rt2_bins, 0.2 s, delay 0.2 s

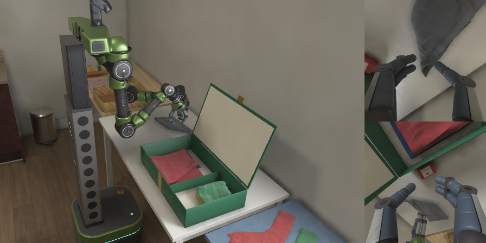R 452 -231 218, 1 0 -100, -92 38 -1, 39, tips 0 -28 146, 12 27 147, -12 27 147. L 606 -15 116, 0 -1 -100, 81 58 0, 37, tips 0 28 146, 12 -26 147, -12 -27 146. Base. Camera -390 -1829 1185, 42 77 -47, 89 -46 5

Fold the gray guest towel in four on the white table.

0 128 128 128 128 128 128 176 128 128 128 128 128 128 128 128 128 128 154 129 128 128 115 180 128 128 128 128 128 128 128 128 128 128 128 128
